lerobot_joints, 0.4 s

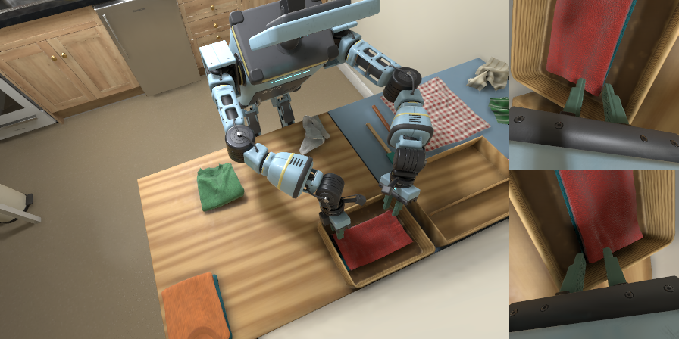R joints 123 11 -91 54 77 -66 -43, 749 -81 869, 44 11 -89, 90 -5 44, 29. L joints 123 19 -92 57 81 -64 -46, 751 133 867, 43 -14 -89, -90 -8 -42, 28. Torso joints 325. Base. Camera 847 -376 1704, -45 13 -88, 36 93 -5
{"right_j1.pos": 122.8, "right_j2.pos": 11.3, "right_j3.pos": -91.4, "right_j4.pos": 53.7, "right_j5.pos": 77.0, "right_j6.pos": -65.6, "right_j7.pos": -42.8, "right_grip.pos": 26, "left_j1.pos": 123.0, "left_j2.pos": 18.5, "left_j3.pos": -92.0, "left_j4.pos": 57.1, "left_j5.pos": 81.2, "left_j6.pos": -63.9, "left_j7.pos": -45.9, "left_grip.pos": 25, "t1.pos": 325.3, "forward.pos": 0.0, "left.pos": 0.0, "turn_left.pos": 0.0}

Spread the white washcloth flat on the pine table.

{"right_j1.pos": 126.3, "right_j2.pos": 10.2, "right_j3.pos": -88.9, "right_j4.pos": 51.2, "right_j5.pos": 78.4, "right_j6.pos": -69.5, "right_j7.pos": -45.1, "right_grip.pos": 29, "left_j1.pos": 126.8, "left_j2.pos": 18.0, "left_j3.pos": -90.3, "left_j4.pos": 55.8, "left_j5.pos": 82.5, "left_j6.pos": -67.4, "left_j7.pos": -47.3, "left_grip.pos": 28, "t1.pos": 325.2, "forward.pos": -0.1, "left.pos": -0.1, "turn_left.pos": 0.0}
